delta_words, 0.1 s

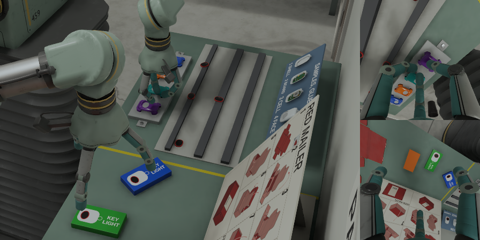R -119 726 687, 0 100 0, 36 0 93, 142, tips 0 -82 147, 71 41 147, -71 41 147. L -37 906 1118, 0 100 0, -65 0 -76, 19, tips 0 24 146, 12 -8 140, -12 -8 140. Camera 946, 1 66 75, 100 -2 0

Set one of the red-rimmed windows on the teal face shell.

R right 1 tipaway 0 L right 50 down 6 away 26 cw 3 open 18t500510492i508496494m492496494
